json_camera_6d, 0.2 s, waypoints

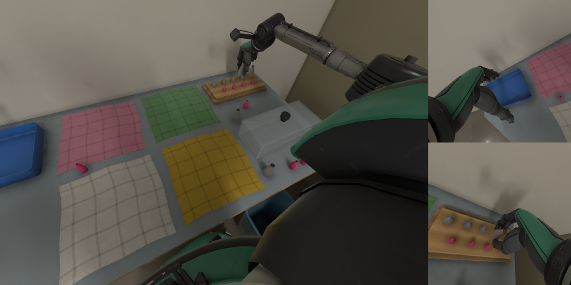R 121 -305 719, -6 59 80, -19 -80 57, 21, tips 15 29 124, 24 66 125, 7 64 125, -10 43 57, -22 41 52. L -499 -49 253, -6 59 80, 58 68 -46, 96, tips 15 12 123, 21 -106 124, 4 -106 125, -13 -107 122, -28 -104 102. Base. Head -36 49. Camera 483, 6 -59 -80
{"right": {"position": [0.121, -0.305, 0.719], "rotation": [-0.981, 0.116, -0.156, -0.186, -0.798, 0.573], "gripper": 0.021, "thumb": [0.015, 0.029, 0.124], "index": [0.024, 0.066, 0.125], "middle": [0.007, 0.064, 0.125], "ring": [-0.010, 0.043, 0.057], "little": [-0.022, 0.041, 0.052]}, "left": {"position": [-0.499, -0.049, 0.253], "rotation": [0.813, -0.436, 0.385, 0.578, 0.677, -0.455], "gripper": 0.096, "thumb": [0.015, 0.012, 0.123], "index": [0.021, -0.106, 0.124], "middle": [0.004, -0.106, 0.125], "ring": [-0.013, -0.107, 0.122], "little": [-0.028, -0.104, 0.102]}, "base": [0.000, 0.000, 0.000], "head": [-0.621, 0.848]}

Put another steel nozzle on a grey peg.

{"right": {"position": [0.136, -0.327, 0.748], "rotation": [-0.969, 0.161, -0.189, -0.241, -0.791, 0.562], "gripper": 0.007, "thumb": [0.015, 0.036, 0.122], "index": [0.023, 0.062, 0.124], "middle": [0.006, 0.061, 0.124], "ring": [-0.010, 0.043, 0.057], "little": [-0.022, 0.041, 0.051]}, "left": {"position": [-0.499, -0.049, 0.254], "rotation": [0.813, -0.436, 0.385, 0.578, 0.679, -0.453], "gripper": 0.096, "thumb": [0.015, 0.012, 0.123], "index": [0.021, -0.106, 0.124], "middle": [0.004, -0.106, 0.125], "ring": [-0.013, -0.107, 0.122], "little": [-0.028, -0.104, 0.102]}, "base": [-0.001, 0.001, 0.000], "head": [-0.621, 0.848]}
